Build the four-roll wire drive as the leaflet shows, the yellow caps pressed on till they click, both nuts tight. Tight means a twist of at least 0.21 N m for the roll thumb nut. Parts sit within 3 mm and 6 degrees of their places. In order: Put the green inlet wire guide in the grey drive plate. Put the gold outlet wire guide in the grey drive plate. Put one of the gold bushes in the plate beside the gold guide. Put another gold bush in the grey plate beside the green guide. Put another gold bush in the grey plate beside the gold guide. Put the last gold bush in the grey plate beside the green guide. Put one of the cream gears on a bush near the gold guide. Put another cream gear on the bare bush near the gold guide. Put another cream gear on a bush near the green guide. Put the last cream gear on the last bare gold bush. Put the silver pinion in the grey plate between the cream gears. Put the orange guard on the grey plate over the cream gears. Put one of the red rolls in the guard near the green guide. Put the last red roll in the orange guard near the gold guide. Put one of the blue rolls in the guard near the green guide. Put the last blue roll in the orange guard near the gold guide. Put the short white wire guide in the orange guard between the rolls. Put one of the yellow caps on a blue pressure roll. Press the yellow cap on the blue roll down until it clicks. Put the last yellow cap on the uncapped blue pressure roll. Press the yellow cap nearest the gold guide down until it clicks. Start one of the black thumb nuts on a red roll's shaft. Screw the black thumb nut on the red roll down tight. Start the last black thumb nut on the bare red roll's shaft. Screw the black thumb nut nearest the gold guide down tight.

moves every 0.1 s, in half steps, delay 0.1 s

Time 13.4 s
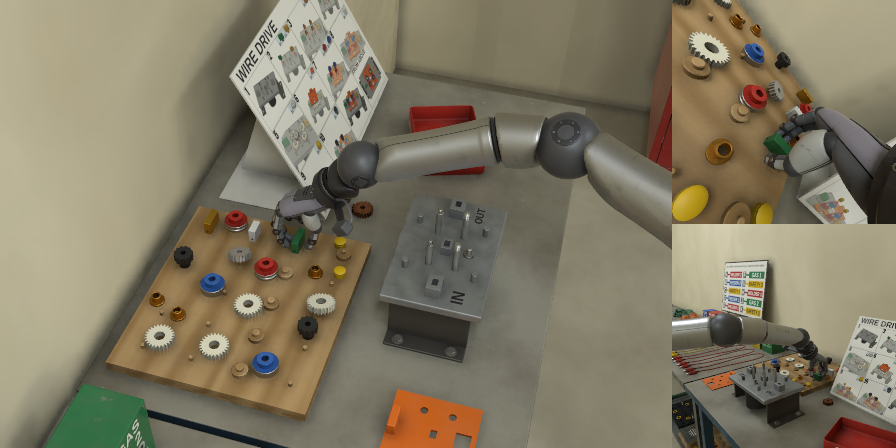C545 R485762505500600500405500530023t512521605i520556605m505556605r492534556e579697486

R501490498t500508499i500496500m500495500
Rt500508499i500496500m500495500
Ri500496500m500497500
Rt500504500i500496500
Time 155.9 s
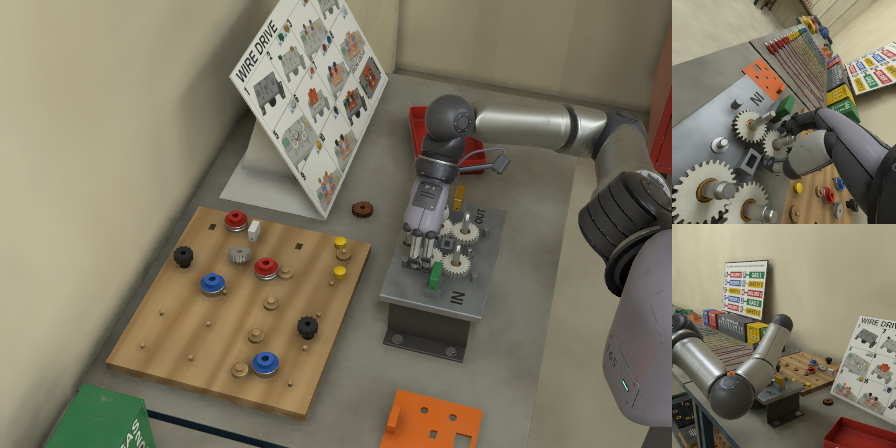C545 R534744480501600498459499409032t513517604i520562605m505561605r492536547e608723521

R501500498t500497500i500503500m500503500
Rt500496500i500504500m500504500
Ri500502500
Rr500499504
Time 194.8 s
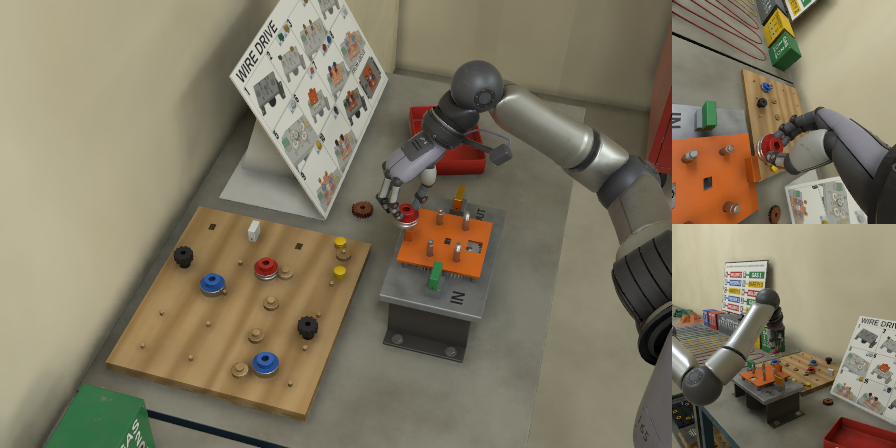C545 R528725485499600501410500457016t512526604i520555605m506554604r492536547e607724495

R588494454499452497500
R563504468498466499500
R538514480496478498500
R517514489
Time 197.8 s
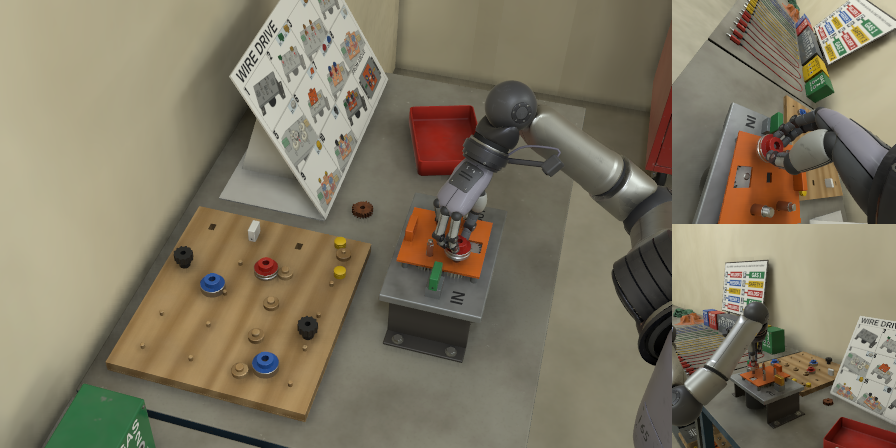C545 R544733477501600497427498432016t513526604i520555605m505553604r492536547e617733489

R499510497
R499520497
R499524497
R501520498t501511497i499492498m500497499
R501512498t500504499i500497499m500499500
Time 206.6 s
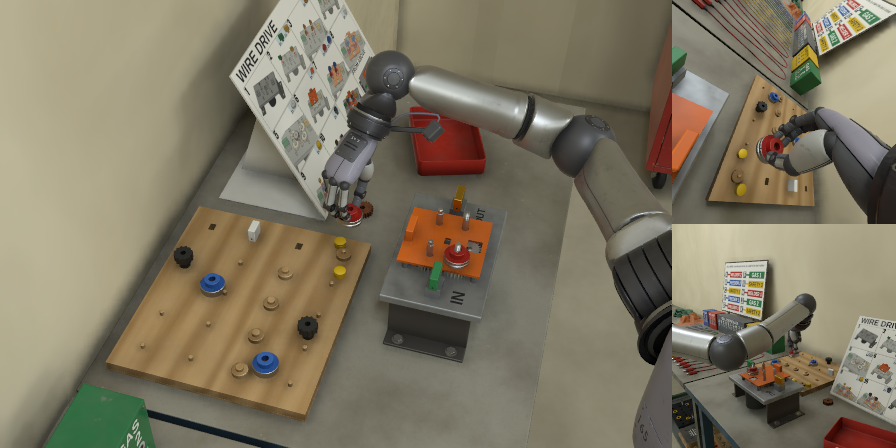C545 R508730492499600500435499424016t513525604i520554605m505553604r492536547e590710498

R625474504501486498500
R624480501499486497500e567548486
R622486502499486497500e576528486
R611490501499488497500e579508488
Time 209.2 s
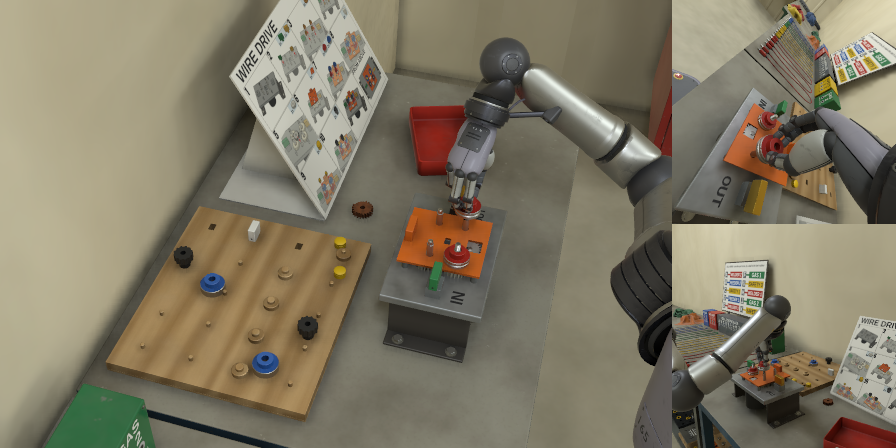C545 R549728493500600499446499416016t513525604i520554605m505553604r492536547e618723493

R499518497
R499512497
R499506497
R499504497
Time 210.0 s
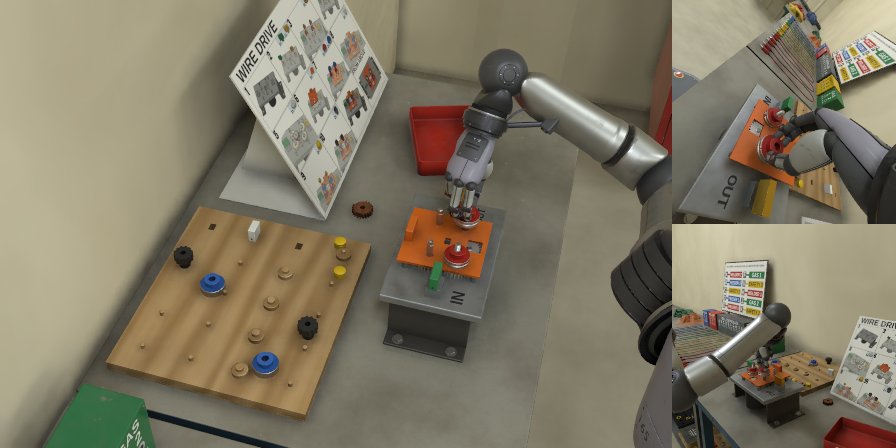C545 R549732493500600499446499416016t512525604i520554605m505553604r492536547e621722492

R499510497
R499520497
R499526497
R498522499t501511497i499493498m500496499
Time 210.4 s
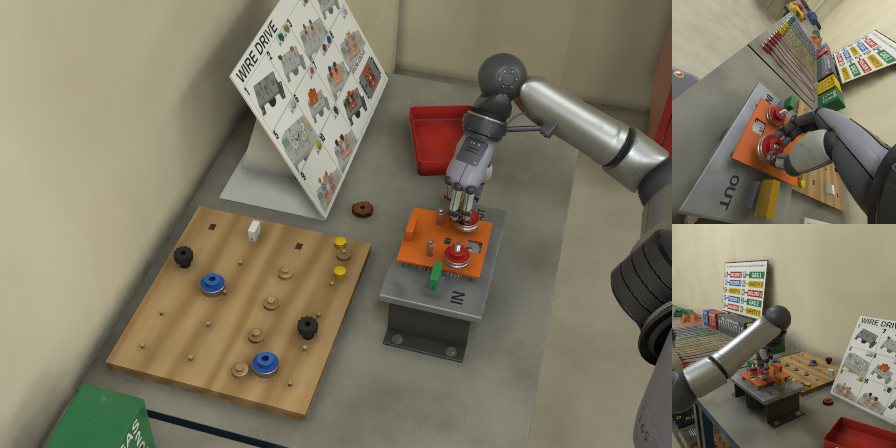C545 R549734493500600499446499416016t512525604i520554605m505553604r492536547e621722492

Rt500504499i500498499m500499499
R501504498t500499500i500501500m500501500
Rt500498500i500502500m500502500
Rt500497500i500503500m500503500
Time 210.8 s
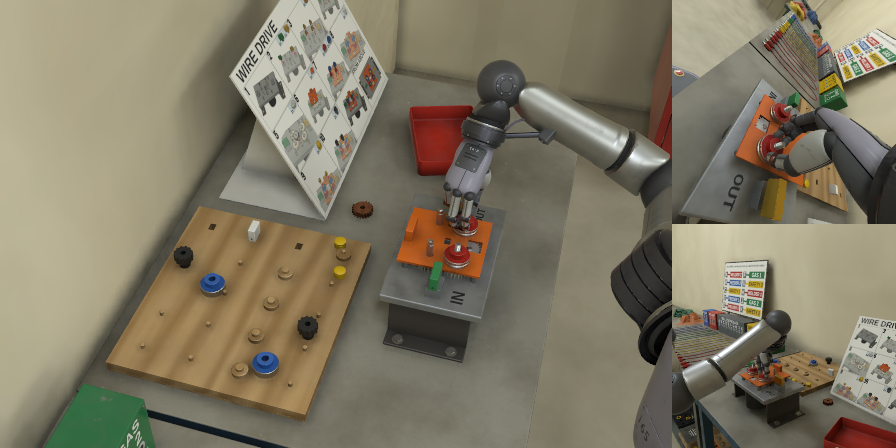C545 R549737493500600499446499416018t512524604i520555605m505554605r492536547e622723491

Rt500497500i500503500m500503500
hold
Ri500502500m500502500r500499503
Rt501499500m500502500r500498505
Rt501499500i500501500r500498506
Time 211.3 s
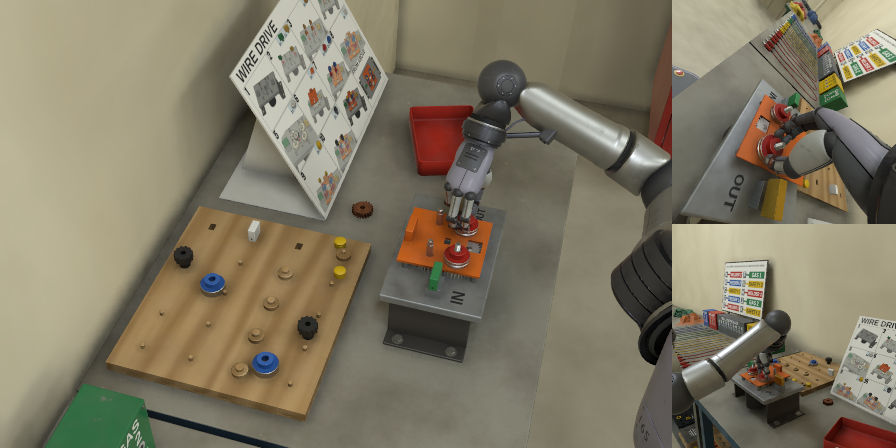C545 R549737493500600499446499416025t512521604i520558605m505558605r492536547e622723491

Rr500499505
Rr500500504
hold
hold
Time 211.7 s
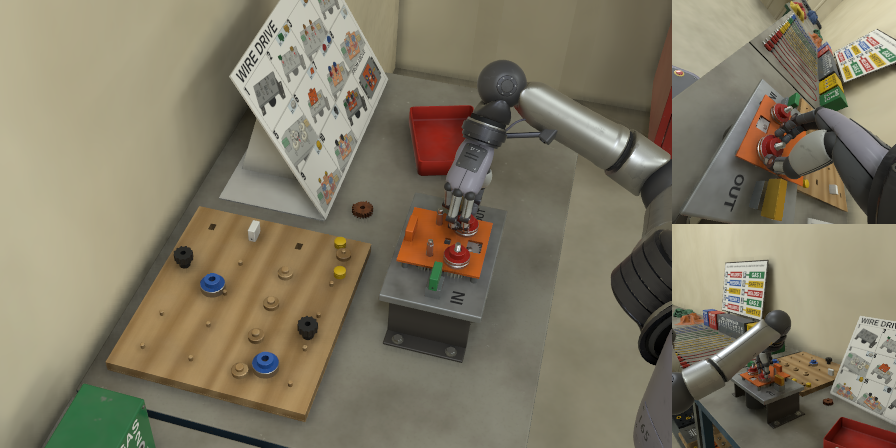C545 R549737493500600499446499416027t513520604i520559605m505559605r492534553e622723491

R499476497
R497454496t500495500i500505500m501505500
R488440489e481474515
R472444480
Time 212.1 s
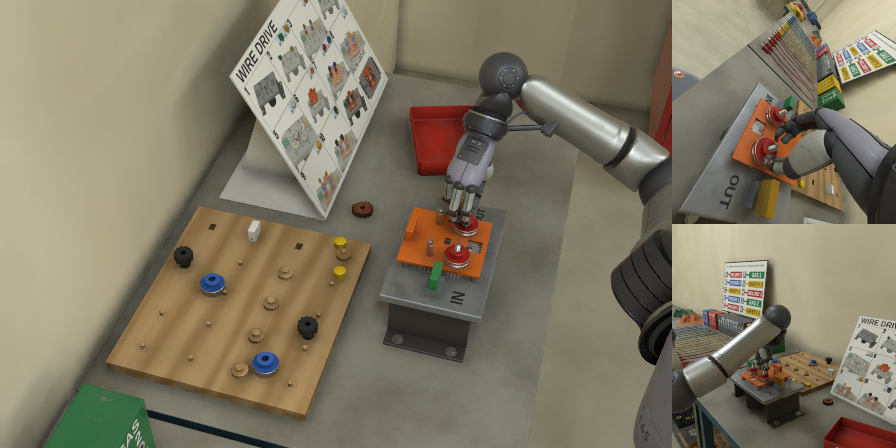C545 R549732493500600499446499416031t513518604i520562605m505561605r492534555e621722492

R447464464500502500500
R425484450
R405500435500504500500
R395504430
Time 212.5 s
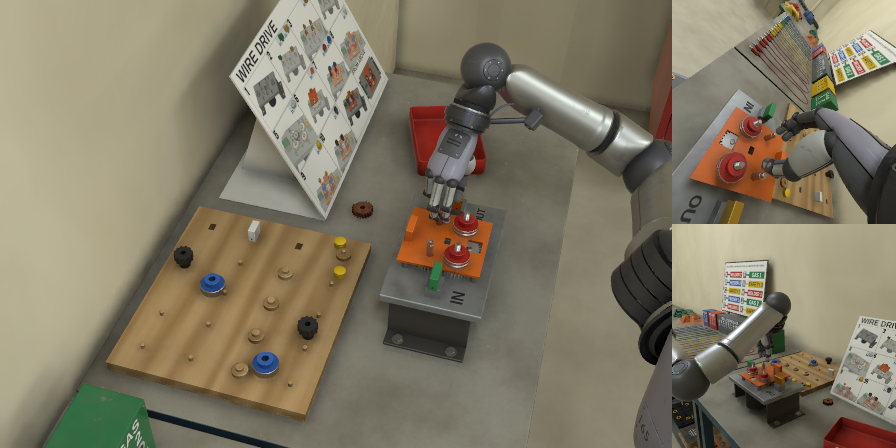C545 R539727487500600499446499416037t513515604i520564605m506564605r492534555e615717495

R390506425500504500500
R390510427502504501500
R390514425502504501500
R390518427501504503500
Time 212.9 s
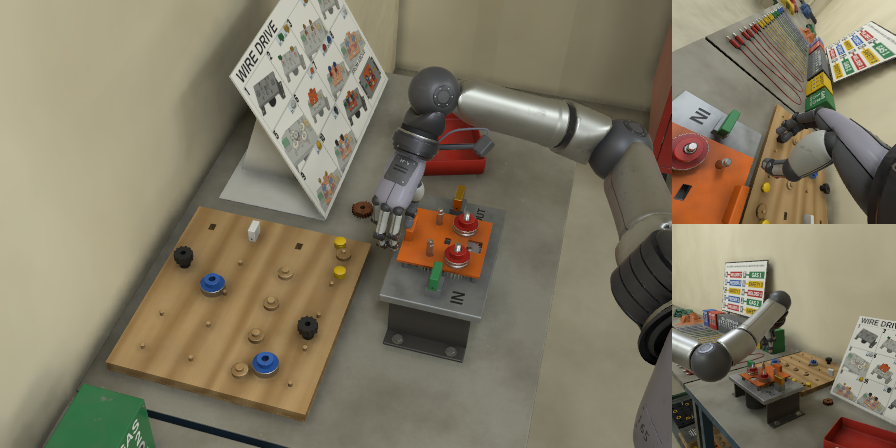C545 R522728476501600499444500417037t513515604i520564605m506564605r492534555e601710499

R391524428499504502500
R391530428501504503500
R393538429502504501500
R395542430502504501500
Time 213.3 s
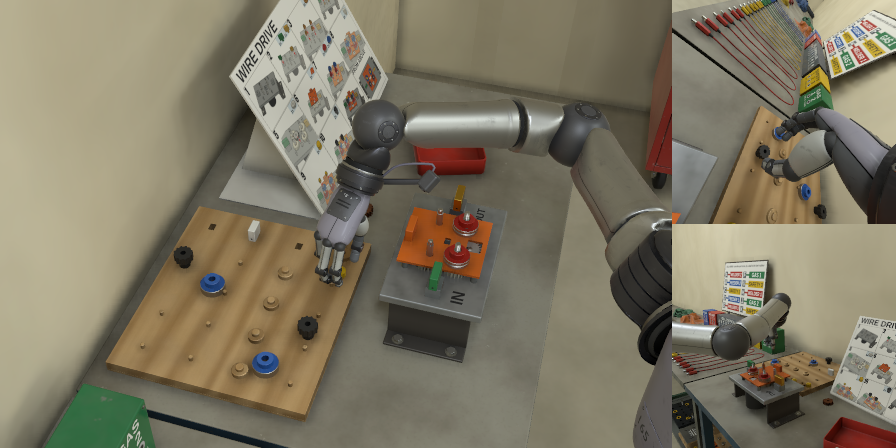C545 R500733461501600499442500418037t513515604i520564605m506564605r492534555e585702498

R397546431501504503500
R402550433501504503500
R413556442501504503500
R430560453
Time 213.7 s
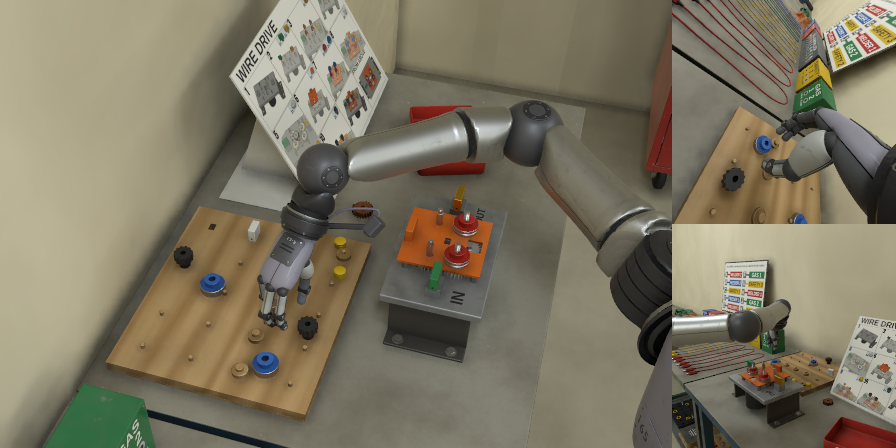C545 R482741450501600500441500420037t513515604i520564605m506564605r492534555e567697492

R456560472e455516474
R478554486
R495534497
R501514498
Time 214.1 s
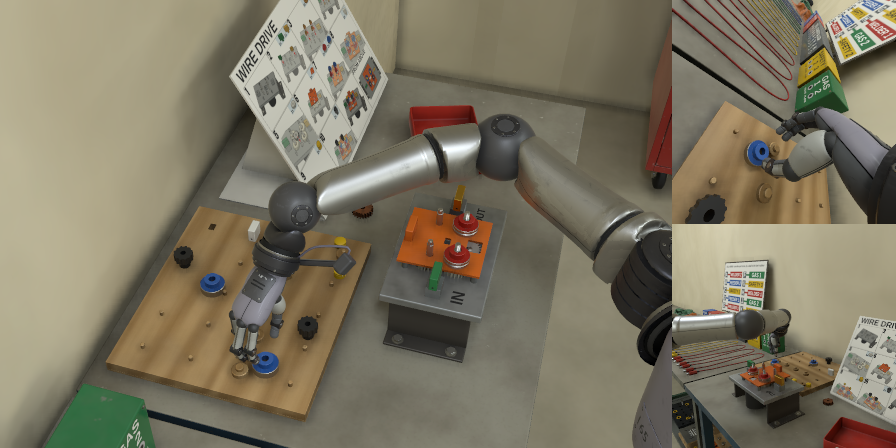C545 R475751445501600500440500420037t513515604i520564605m506564605r492534555e557698486

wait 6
R503498499
hold
hold
hold
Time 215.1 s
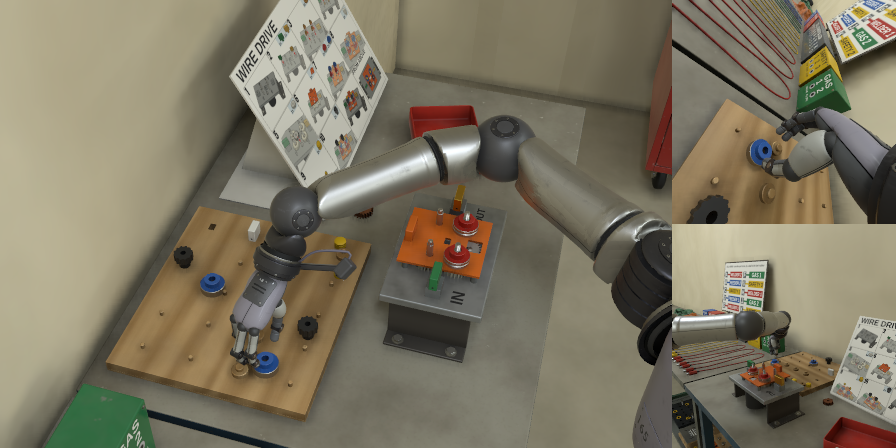C545 R475753445500600500440500420037t513515604i520564605m506564605r492534555e557699486

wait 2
R501512498t500501500
R503526499500502500500t500507500i500497500m499497500r500500499
R503534499t500501500i500499500m499500500r500500501
R501528498t501507500i500496500m500497500r500500499
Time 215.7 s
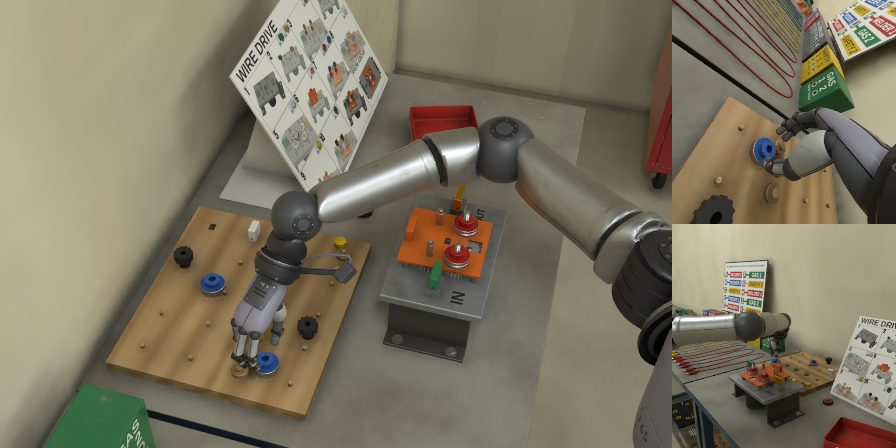C545 R475755445500600500439500421033t513518604i520563605m505563605r492534555e557699486

R501518498t500499500i500498500r500500501
Rt500505500i500498500r500500499
Rt500497500r500500501
Rt500502500i500497500m500497500
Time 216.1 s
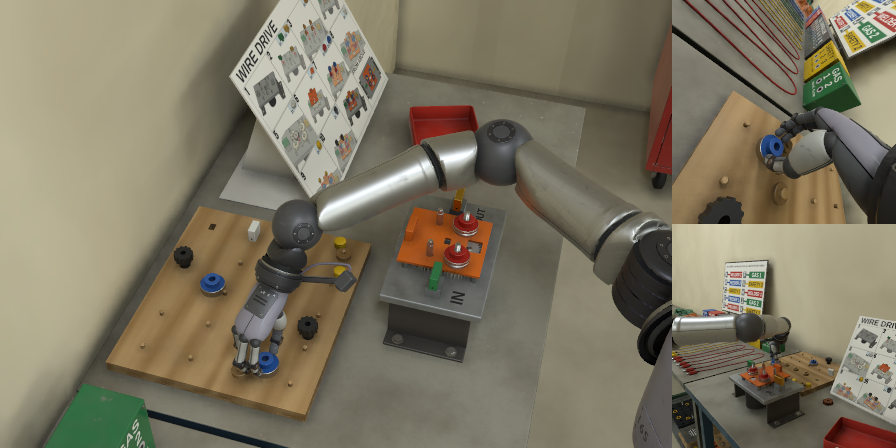C545 R475759445500600500439500421028t513521604i520561605m506561605r492534555e556700486

Rt500503500i500496500m500496500
Rt500503500i500496500
Rt500503500i500496500m500496500
Rt500499500i500501500m500501500
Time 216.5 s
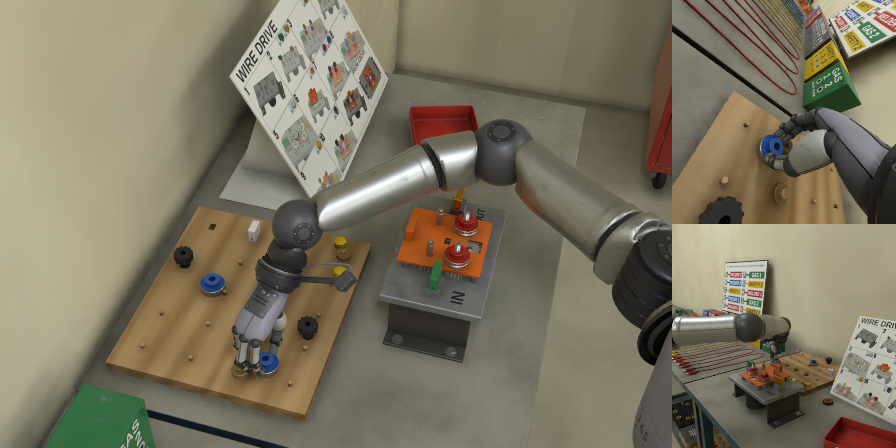C545 R475759445500600500439500421022t513522604i520557605m506557605r492534556e556700486

Rt500505499i500498499m500499499r500500499
Rt500506498i499497499m500499499r500500497
Rt500508498i499496499m500497499
Rt501507499m500497500
Rt501507498i500495499r500500498
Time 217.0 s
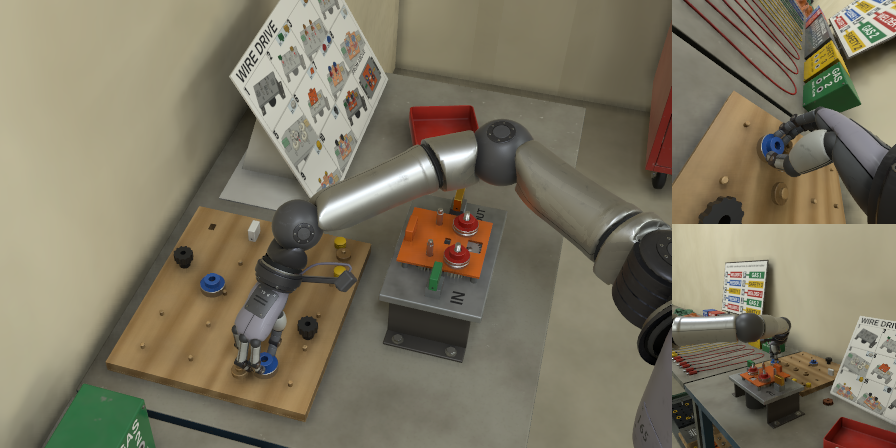C545 R475759445500600500439500421018t513525603i520556605m506556604r492534553e556700486

Rt501508498m500496499r500500498
Rt501509498i500494499r500500498
R501494498i499494499r500500498
R503474499r500500498
R504450500m499496499r500500498
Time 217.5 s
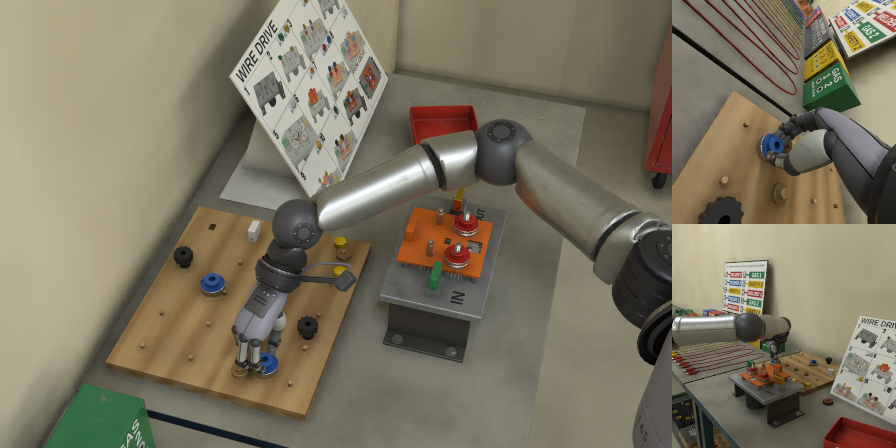C545 R475758445500600500439500421017t513526604i520555605m506555604r492534550e556700486

R517420507t501509497i499493498r500501498
R533404518500502500500
R559404534t501511497m500495499
R582416546500504500500t502513496i499492498m500494498r500501499
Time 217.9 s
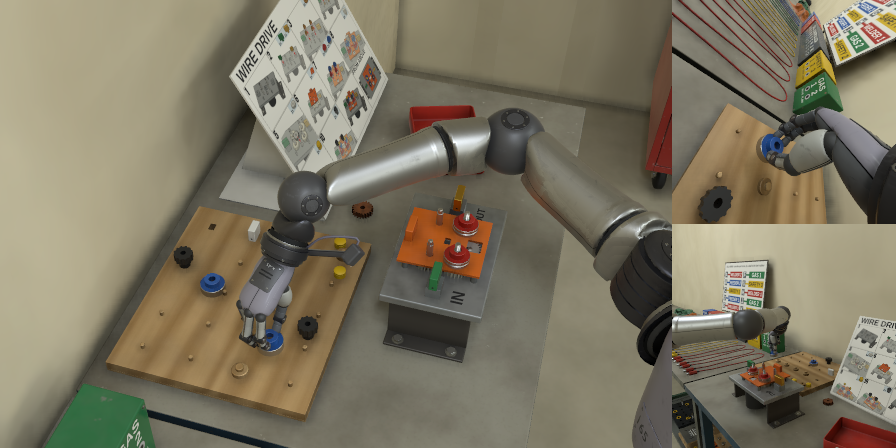C545 R477747446500600500439500421017t513525604i520555605m505554604r492535548e560697488

R596430554t502515496i499491498
R603440558500504500500r500501499
R605448559501504498500
R608454561501504498500i498490497m500494498
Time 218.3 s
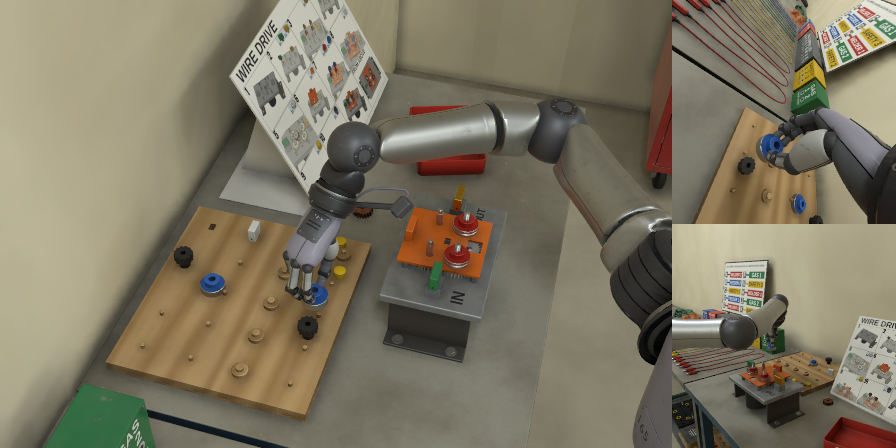C545 R495733457499600500437499422016t513526604i520555606m505554605r492536547e576699496

R610462562501504498500
R612468563501504498500
R612476563499504497500e596550499
R609484563499504497500e592546493
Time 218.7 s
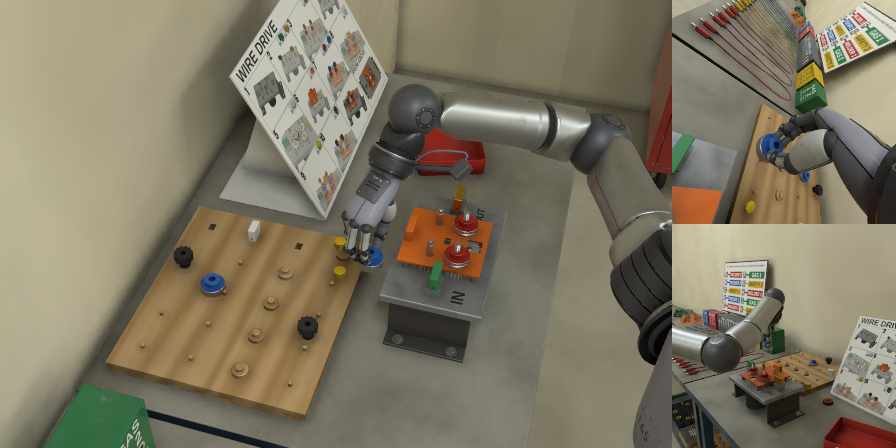C545 R514726468499600500435500424016t513526604i520555605m505553605r492536547e594707499

R600490559
R585496548501502498500
R560506532501502498500
R535516519
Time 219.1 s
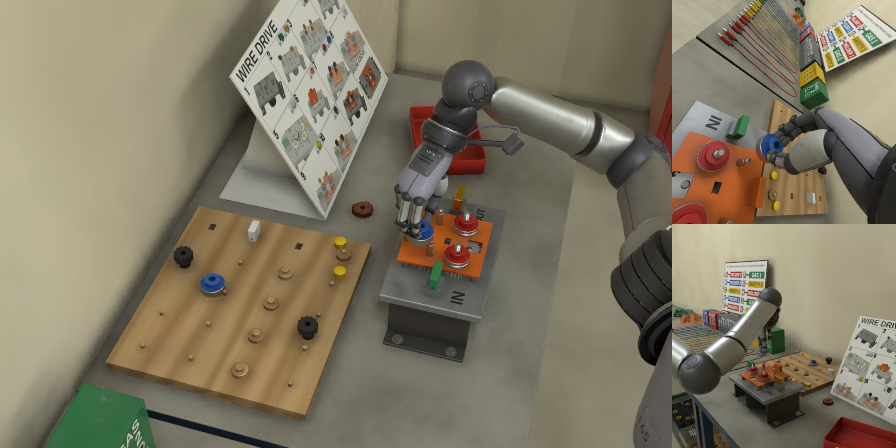C545 R530725477500600500433500426016t513526604i520555605m505553605r492536547e609715497

R514516508
hold
hold
hold
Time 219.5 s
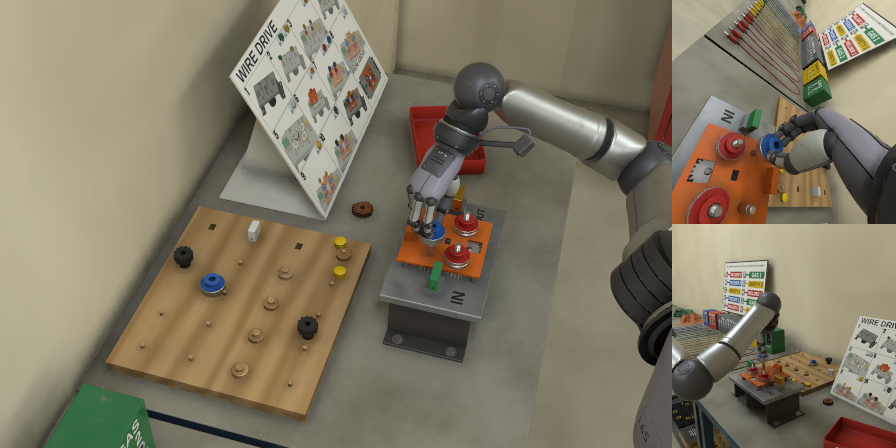C545 R534728480500600500433500426016t513526604i520555605m505553605r492536547e613718496

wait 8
R498504499496500503500
R499510502
R499516502496500503500
R502520501
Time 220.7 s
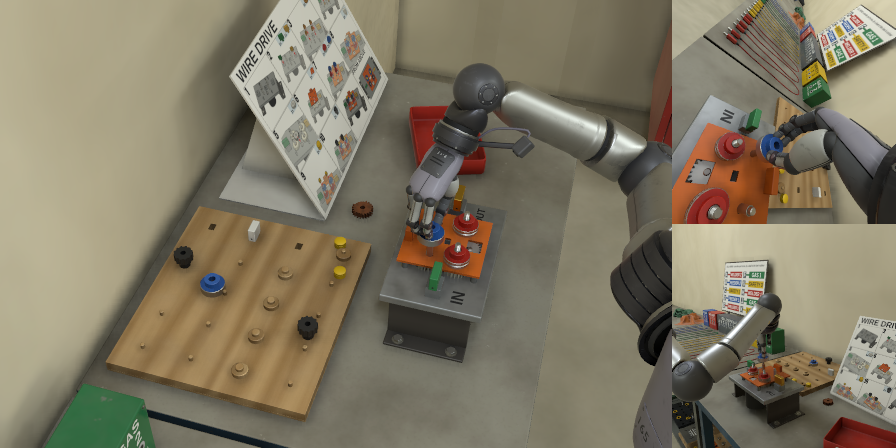C545 R534728480499600499433499426016t513526604i520555605m505553605r492536547e614718496

R501518498
R499512497
R499508497
hold
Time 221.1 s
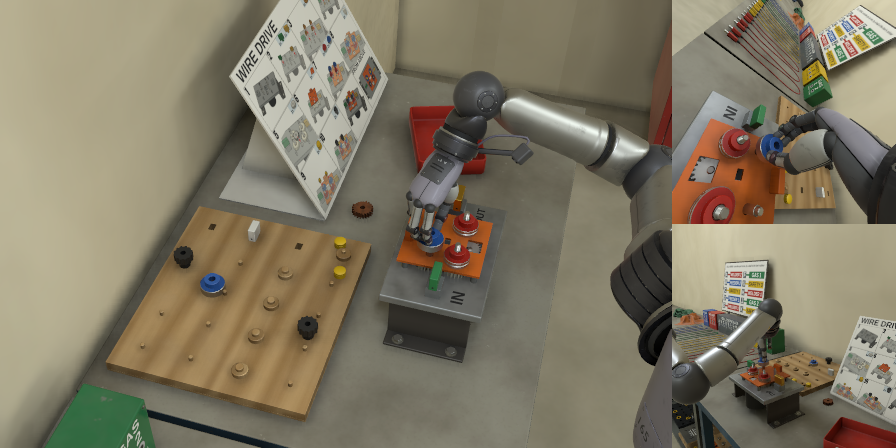C545 R534732480499600498433498426016t513526604i520555605m505553605r492536547e615719495

R501502498
hold
hold
R499498497
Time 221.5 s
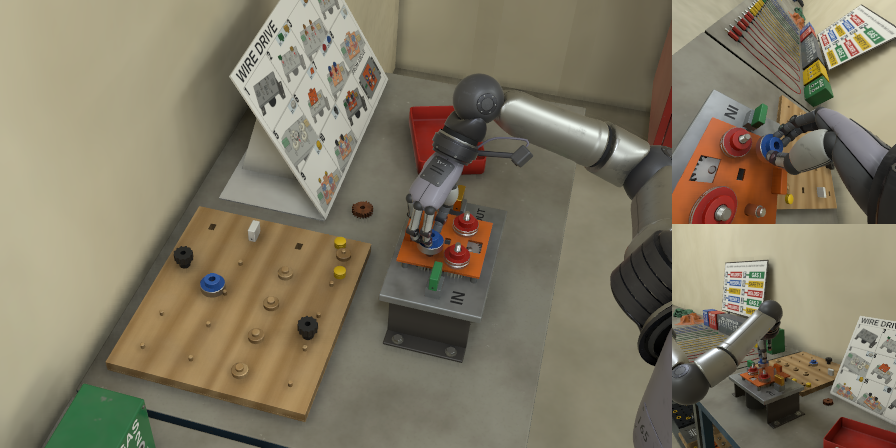C545 R534733480499600498433498426016t513526604i520555605m505553605r492536547e615719495

hold
R499500497
R499510497
R499520497
R501524498
R501520498t501511497i499492498m500495498
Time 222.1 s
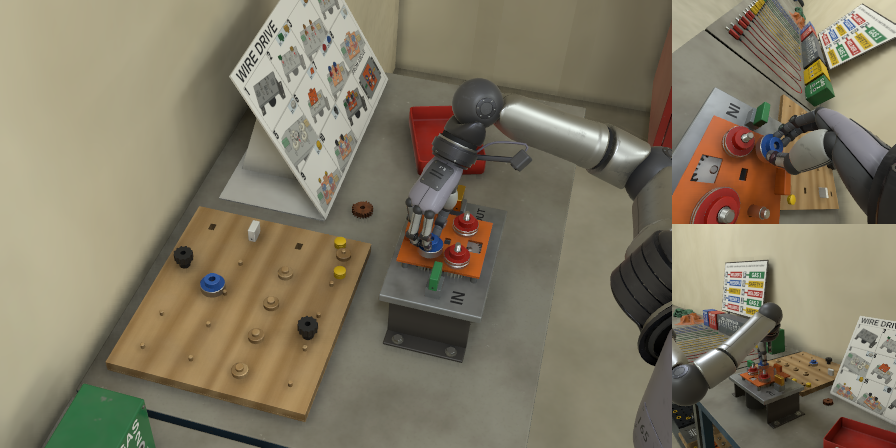C545 R534734480499600498433498426016t513526604i520555605m505553605r492536547e616720495

R499512497t500504499i500497499m500498499
Rt500499500i500501500m500501500
Rt500498500i500503500m500502500
Rt500497500i500504500m500504500
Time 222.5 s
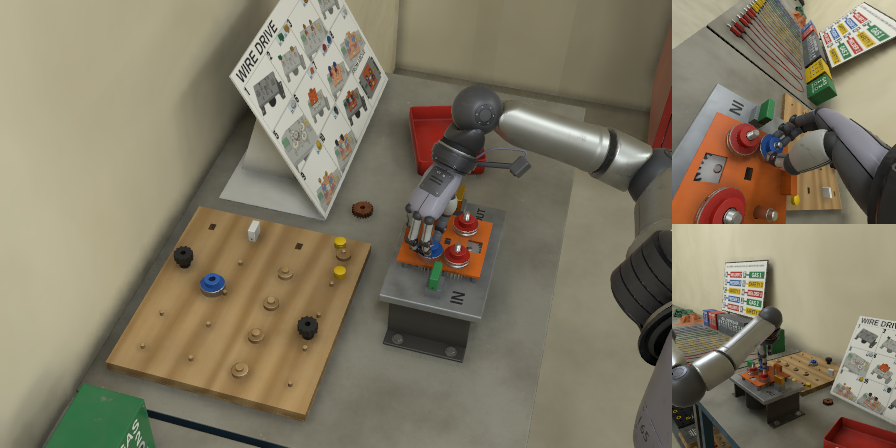C545 R534737480499600498433498426018t512524604i520556606m505554605r492536547e617720494

Rt500496500i500504500m500505500
Rm500503500
Rt500497500m500502500r500499503
Rr500499504
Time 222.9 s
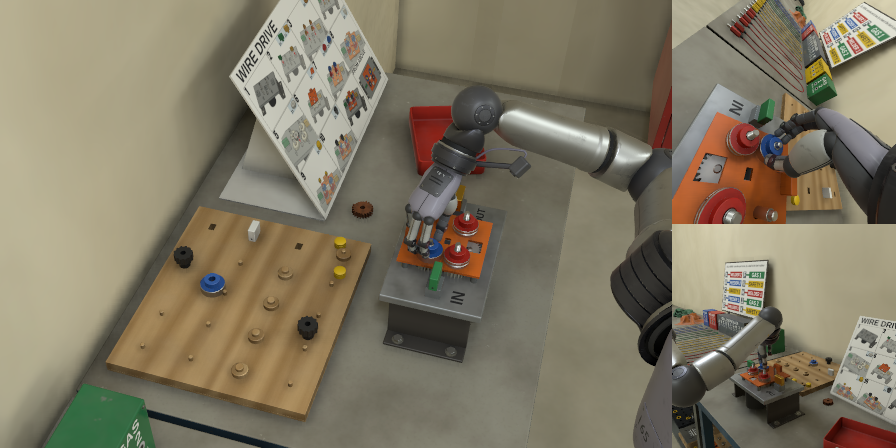C545 R534737480499600498433498426026t512521604i520560606m505559605r492536547e617720494

Rr500499504
Rr500499505
Rr500499504
Rm500501501r500499504
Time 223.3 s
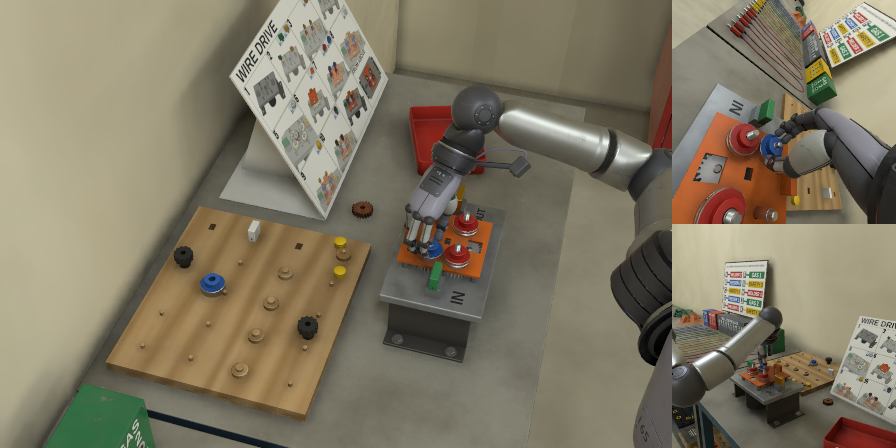C545 R534737480499600498433498426028t512519604i520560606m505559605r492535552e617720494

hold
hold
R499478497
R496456498t500496500i500503500m500503500
R488442498500502500500t500495500i500504500m500504500
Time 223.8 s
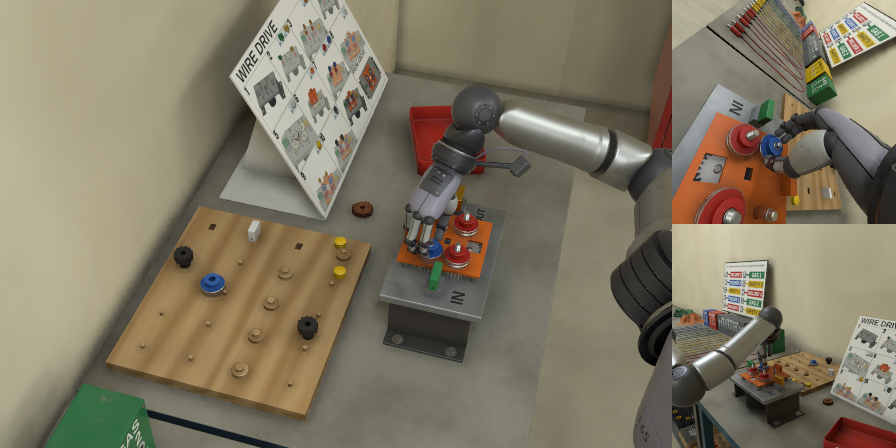C545 R534736480499600498433498426028t512519604i520560606m505560606r492534556e617720494

R476446498500506500500
R453466499500510500500
R428486500500514500500
R402506500501520498500
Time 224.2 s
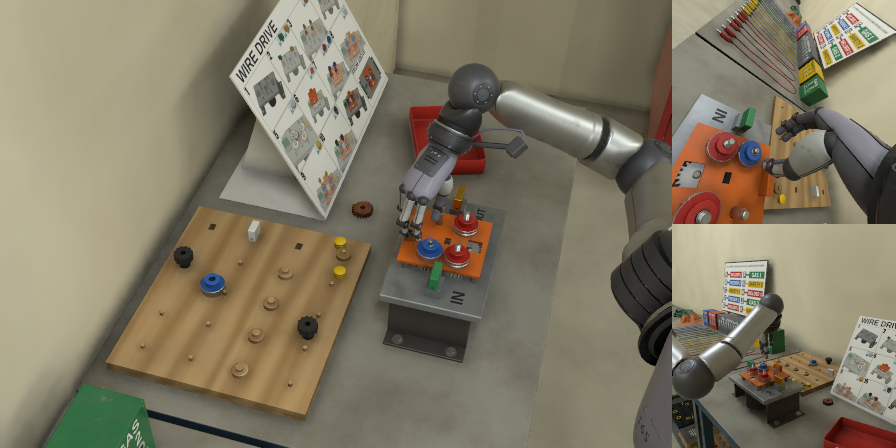C545 R530727480498600498431497428037t512515604i520564606m505564606r492534556e611716496

R386514500501524498500
R379522501503526499500
R376524502502526501500
R377528500502526501500
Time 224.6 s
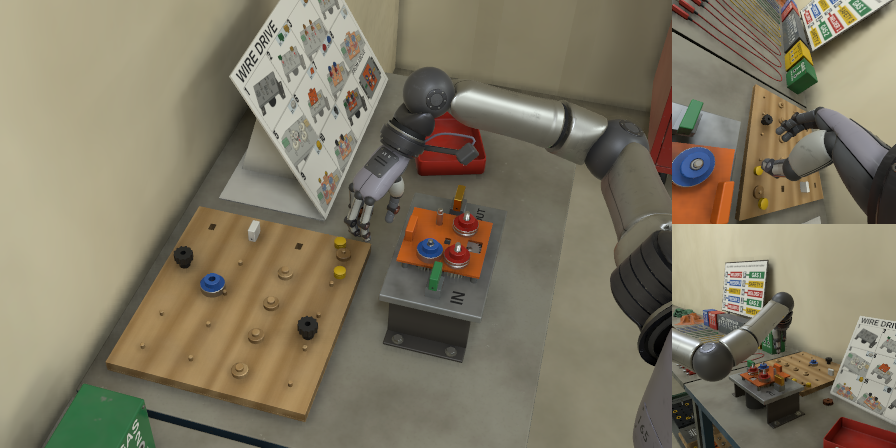C545 R512729481500600498422499438037t512514604i520564606m505564606r492534556e598709499

R377528500502526501500
R379532501502526501500
R378532502502526501500
R378534502502526501500
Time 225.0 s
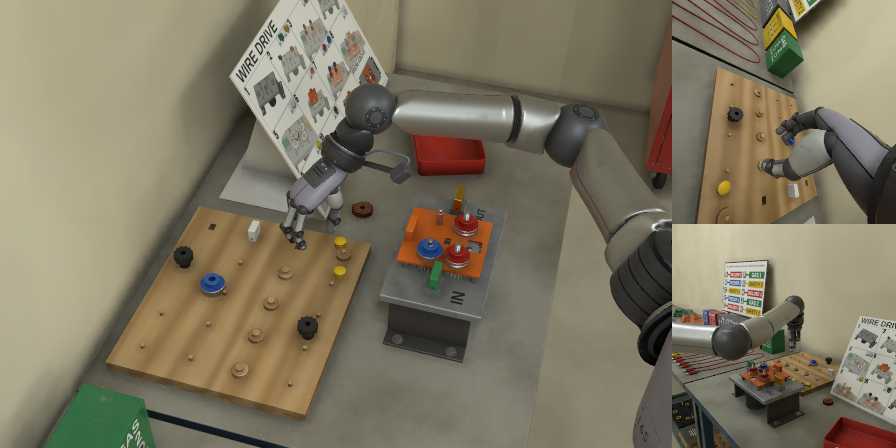C545 R490734481500600498413499451037t512514604i520564606m505564606r492534556e582702497

R379534501502526501500
R381534502504526502500
R385536502504526502500
R402540501504522502500
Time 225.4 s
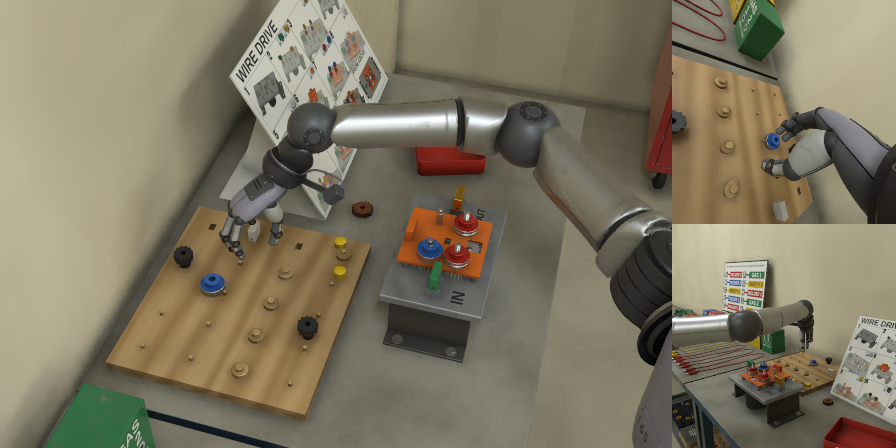C545 R468740482501600499406500465037t512514604i520564606m505564606r492534556e563696490

R425548500502518501500
R454550500
R479546500
R496530500501502503500
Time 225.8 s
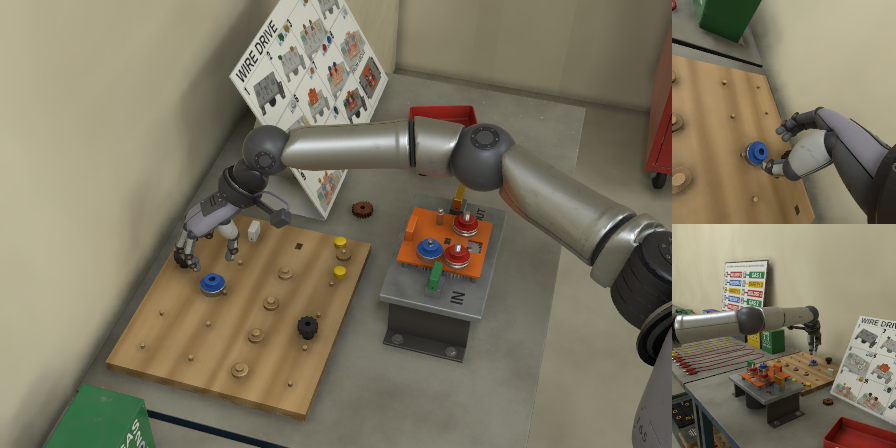C545 R454749482501600500403501475037t512514604i520564606m505564606r492534556e549698479

hold
hold
hold
R501498498
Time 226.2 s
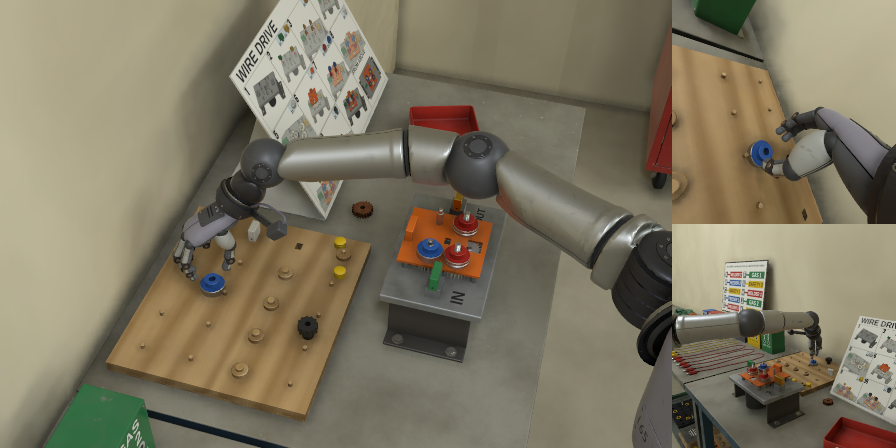C545 R453753482500600500403500476037t512514604i520564606m505564606r492534556e548699479

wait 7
R503496499
hold
hold
R504498497
hold
hold
R503512499t500501500i500499500m500499500
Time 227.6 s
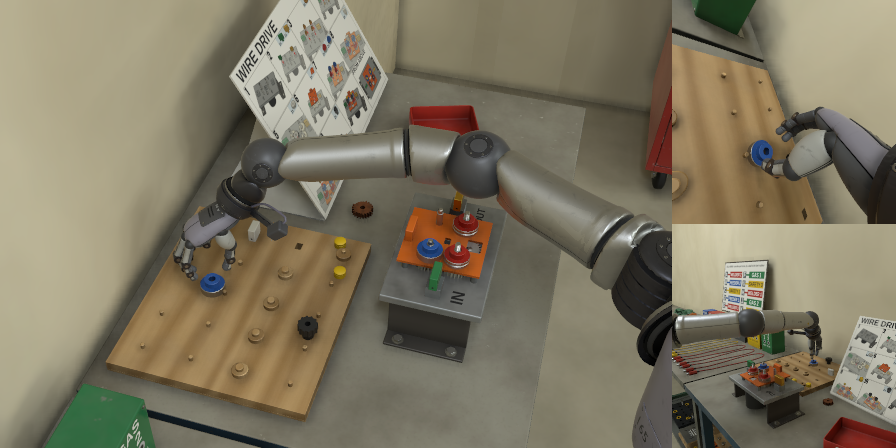C545 R453753482500600500403500476037t512514604i520564606m505564606r492534556e548699479

R502524501t501506499i500496499m500497499r500500499
R502532501t500503500i500497500r500499500
R503528499t501506499i499497499m500496499r500500499
R503516499t500499500i500501500m500500501r500500501
